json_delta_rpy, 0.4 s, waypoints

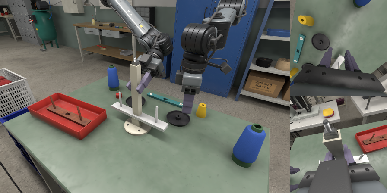R 527 14 921, 84 -13 -52, -16 -99 0, 32. L 497 191 881, 0 0 -100, 98 19 0, 41. Base. Camera 929 255 1171, -76 -38 -52, -45 90 -1

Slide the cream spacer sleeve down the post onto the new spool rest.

{"right": {"position": {"x": 0.0, "y": 0.2, "z": 0.0}, "rotation": {"roll": 0.0, "pitch": 0.2, "yaw": 0.1}, "grip": 0.58}, "left": {"position": {"x": 0.2, "y": -0.1, "z": 0.1}}, "base": {"forward": 0.1, "left": 0.0, "turn_left": 0.0}}
